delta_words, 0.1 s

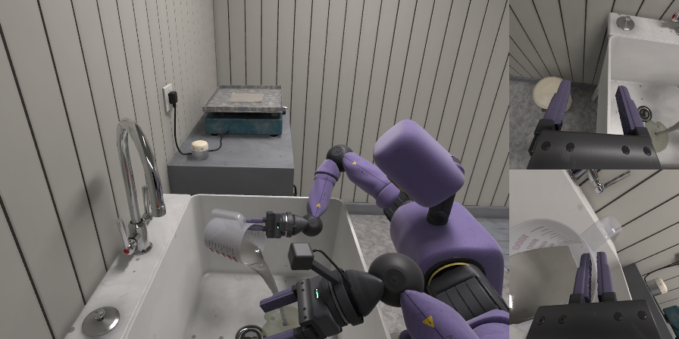R -23 540 774, -100 -5 -3, 3 -91 42, 7. L 17 391 325, -87 50 6, 6 0 100, 55. Camera 853, 0 43 90, 100 1 0

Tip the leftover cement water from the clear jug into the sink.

R right 1 up 7 near 3 tipaway 5 cw 1 tipleft 6 close 7 L right 0
